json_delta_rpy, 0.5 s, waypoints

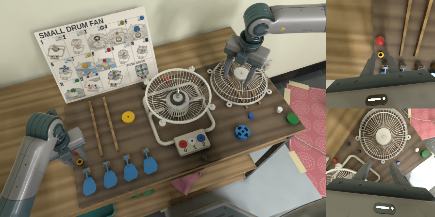R 580 -164 150, 0 0 -100, -81 -58 0, 69. L 514 466 40, 0 0 -100, 18 -98 0, 38. Base. Camera 150 250 849, 49 -15 -86, -33 -94 -2

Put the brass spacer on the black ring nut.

{"right": {"position": {"x": 0.2, "y": 0.0, "z": -0.5}}, "left": {"position": {"x": 0.5, "y": -0.2, "z": -16.3}, "rotation": {"roll": -0.1, "pitch": -0.1, "yaw": 0.0}}, "base": {"forward": 0.0, "left": -0.1, "turn_left": 0.0}}
